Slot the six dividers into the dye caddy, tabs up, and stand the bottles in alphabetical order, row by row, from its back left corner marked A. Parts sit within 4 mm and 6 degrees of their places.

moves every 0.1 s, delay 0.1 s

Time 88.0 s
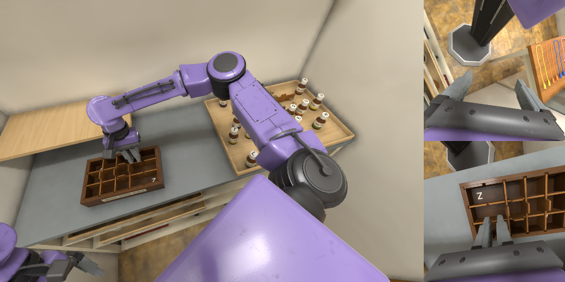C555 R434635325504599487405499470015e511564344 L433622230535586464482468407094e438504211 E456555

R559491536499485499500e557499516
R559494536499483499500e557502512
R560495536500482499500e555503508
R560497536500481499500e555504504
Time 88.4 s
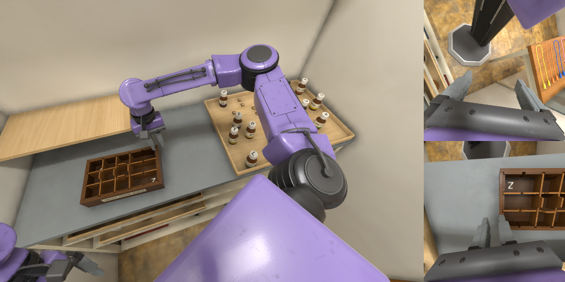C555 R453632337506599487411499454022e530563350 L433622230535586464482468407094e438504210 E456555

R560498536500481499500e553508501
R560499537499481499500
R560499537499481499500
R560500537500481498500
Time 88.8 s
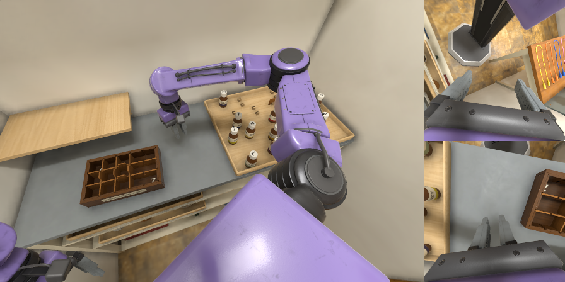C555 R471631348508599488422499437022e549565350 L433622230535586464482468407094e438504210 E456555

R560500536500481498500
R560500536500481498500e544511487
R560500537500481499500
R561501537500481499500
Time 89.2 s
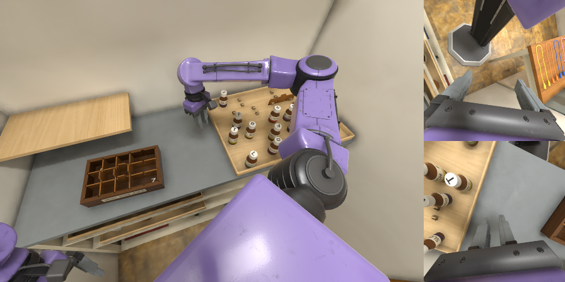C555 R494631362512599491440500420022e566568347 L433622230535586464482468407094e438504211 E456555

R561501537500482499500
R561500537500482499500
R560500537500482499500
R560500537500481499500
